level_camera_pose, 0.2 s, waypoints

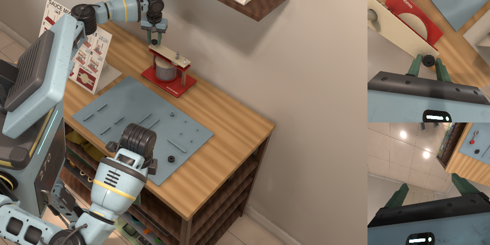R -71 1052 635, 0 100 0, 15 -1 99, 110. L -74 1266 1524, 0 100 0, -98 0 21, 35. Base. Camera 1450, 4 77 63, 100 -5 0
R482763409500600500515499599110 L482817631500600500402500521035 B500500500

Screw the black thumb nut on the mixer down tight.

L482817631500600500404500474035
